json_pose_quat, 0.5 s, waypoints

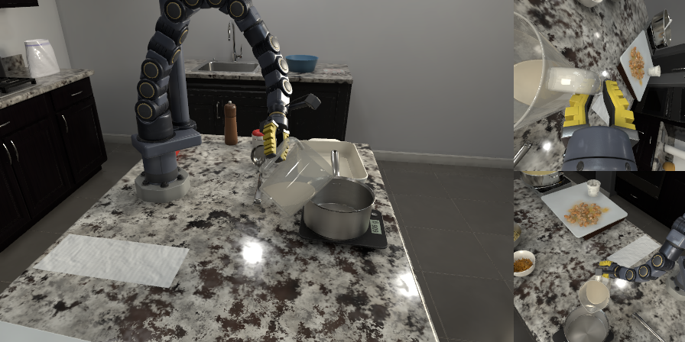R 418 112 254, 62 -54 -57, -10 -77 63, 6. Camera 948 -329 565, -71 53 -46, 59 81 0
{"arm": {"position": [0.418, 0.112, 0.254], "rotation": [0.332, 0.883, 0.063, 0.326], "gripper": 0.006}}

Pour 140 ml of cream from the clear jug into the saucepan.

{"arm": {"position": [0.418, 0.112, 0.255], "rotation": [0.330, 0.884, 0.062, 0.327], "gripper": 0.000}}
